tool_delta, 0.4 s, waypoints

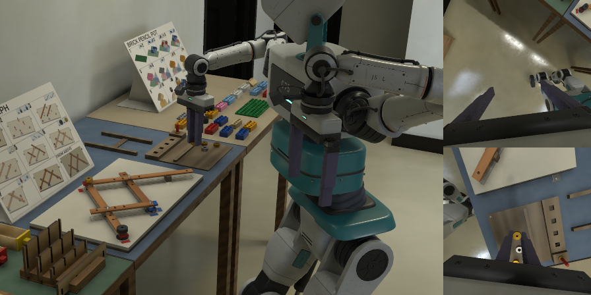R -59 877 2130, 0 100 0, -71 0 70, 22. L 202 622 1288, 0 100 0, -35 0 94, 128. Base. Camera 942, 1 39 92, 100 -4 0

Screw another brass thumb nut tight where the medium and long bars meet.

R559492466500500434478 L500500500
